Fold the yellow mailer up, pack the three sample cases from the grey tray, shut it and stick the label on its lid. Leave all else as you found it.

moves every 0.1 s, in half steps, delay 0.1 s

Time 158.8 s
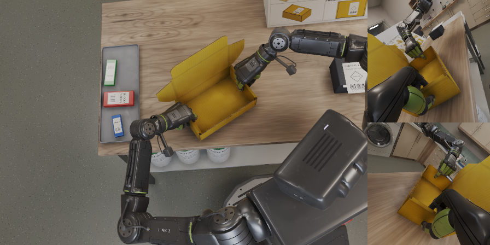C570 R522814393485598491416483449011t515527624i516560624m507546563r490542558l478541553e619764391 L474814360522596516421527445001t516463622i516441624m507454562r490457556l478458551e437783268

R503472499499500502500i499504501m500498509l501499505
R500458500m500500505r501497504l501499504
R498444499m500500502r501498504l501499504 L502506497
R494448494496508500500m500500502e501472505
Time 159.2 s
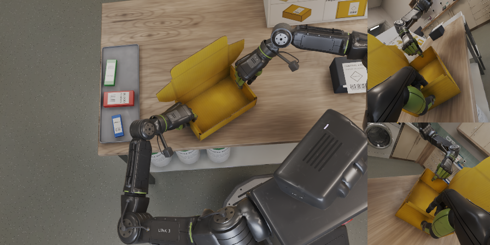C570 R522805393484598491416482449011t515529624i515565626m507544571r490540563l479539558e620761392 L474814360523596516421528446001t516463622i516441624m507454562r490457556l478458551e437783268

R489462491493516500500r500500502 L502506497501500498500
R483478490491526499500l500500501
R479490485488532500500m500500502r499500501 L502506497499498497500
R477494484487534502500
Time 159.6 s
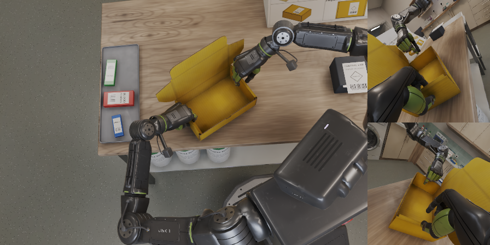C570 R519800391483598487408479466010t515529624i515565625m507544573r490540565l479539560e621758392 L474814360524596517421529445001t516463622i516441624m507454562r490457556l478458551e437783267

R477494484487534502500r500500501 L502506497501500498500
R477494484487536502500
R479494485487536502500
R479494485487534502500
